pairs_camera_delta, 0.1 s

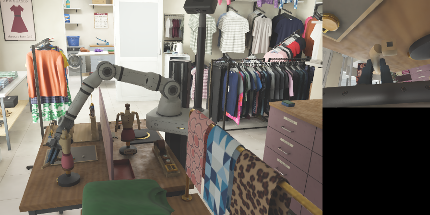R -592 289 1518, -25 90 -34, 93 12 -35, 14. Base. Camera 786, 2 -96 -29

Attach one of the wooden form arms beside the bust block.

position x=+1 y=-11 z=-4 rotation rx=+0.8 ry=-1.6 rz=+0.2 grip=-13 | base forward=+0 left=+0 turn_left=+0.0
